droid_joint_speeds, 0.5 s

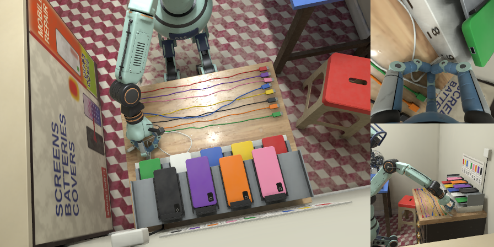R joints 26 22 85 41 34 10, 639 -213 19, 60 4 -80, 39 -89 24, 1, tips 0 -11 132, 5 2 130, -9 2 132. Torso joints 60. Base. Camera 867 -41 1054, -28 -2 -96, 17 98 -7

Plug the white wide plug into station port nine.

[0.02, -0.04, 0.07, 0.04, -0.01, -0.06, 1.00, 0.000, 0.000, 0.000, 0.000, 0.000, 0.000, 0.000, 0.000, 0.000, 0.000, 0.001, 0.000, 0.001]
